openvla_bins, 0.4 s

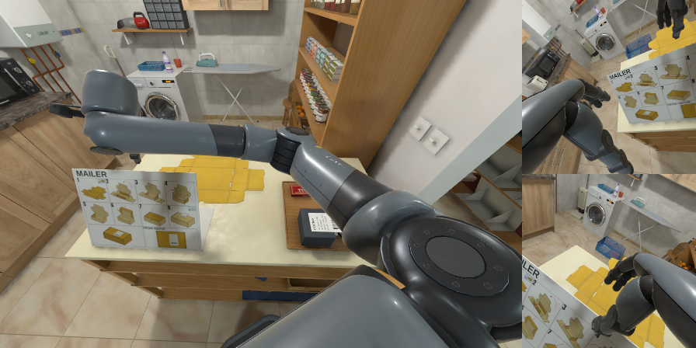R -343 -68 501, -25 72 65, -15 -69 71, 56, tips 17 10 124, 27 84 125, 6 82 125, -16 84 121. L -489 85 271, 0 71 71, 44 64 -63, 96, tips 17 13 122, 29 -106 123, 6 -107 125, -18 -107 121. Base. Head -26 45. Camera 1502, 0 -71 -71

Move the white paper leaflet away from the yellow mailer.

76 148 147 113 141 165 128 127 130 128 128 127 128 128 127 128 128 128 128 128 128 128 128 128 128 255 128 128 128 128 128 128 128 128 128 128 128 128 128 128 128 128 128
